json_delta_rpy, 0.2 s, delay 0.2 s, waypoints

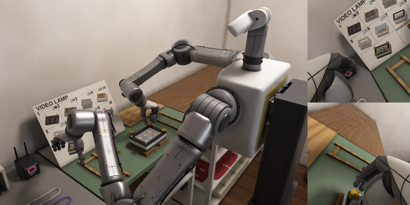R 558 -49 88, 0 -1 -100, -20 -98 1, 27, tips 15 29 134, 25 72 135, 7 73 136, -11 44 71. L 541 440 162, 0 -1 -100, -100 0 0, 104, tips 7 24 126, 25 -126 126, 7 -126 127, -11 -127 123. Base. Camera -246 914 830, 56 -70 -45, -78 -63 1

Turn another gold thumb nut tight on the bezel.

{"right": {"position": {"x": -0.1, "y": -1.0, "z": 0.0}, "rotation": {"roll": -0.2, "pitch": -0.4, "yaw": 56.2}, "grip": 0.25, "thumb": {"thumb_x": -0.4, "thumb_y": 0.7, "thumb_z": 0.0}, "index": {"index_x": 0.0, "index_y": 0.2, "index_z": 0.0}, "middle": {"middle_x": 0.0, "middle_y": -0.4, "middle_z": -1.0}, "ring": {"ring_x": 0.0, "ring_y": 0.0, "ring_z": 0.2}}, "left": {"position": {"x": -0.3, "y": 0.1, "z": -0.2}, "thumb": {"thumb_x": 0.0, "thumb_y": -0.6, "thumb_z": -0.3}, "middle": {"middle_x": 0.0, "middle_y": 0.6, "middle_z": 0.3}, "ring": {"ring_x": 0.1, "ring_y": 0.4, "ring_z": -0.1}}, "base": {"forward": -0.2, "left": -0.3, "turn_left": 0.0}}
